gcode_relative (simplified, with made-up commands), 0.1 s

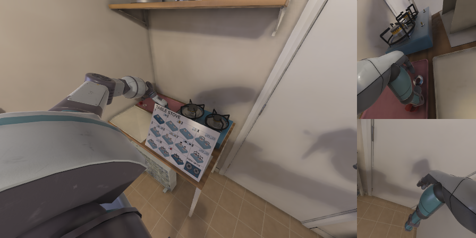R 673 -287 246, 0 0 -100, 100 0 0, 119, tips 21 -14 152, 30 130 154, 6 130 154. L 580 743 14, 0 0 -100, -57 82 0, 29, tips 24 -24 133, 25 -92 135, 9 -54 93. Base. Head 45 42. Camera 97 60 688, 52 52 -67, 71 -71 0

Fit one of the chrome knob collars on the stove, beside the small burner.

T2 G91 G1 X-0.1 Y0.0 Z-2.4 A0.0 B0.0 C0.0 S28.9
